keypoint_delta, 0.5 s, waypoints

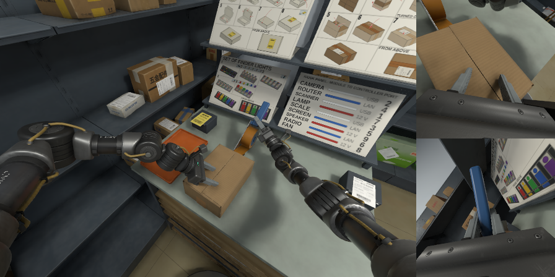R 245 521 658, -46 -34 82, 42 73 54, 22. L 22 577 365, 71 70 9, 13 0 -99, 60. Base. Head 0 45. Camera 697, 0 71 71, 100 0 0

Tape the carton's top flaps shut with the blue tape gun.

R495500494510516513492484489 L500505499498503495497504503 B500500500
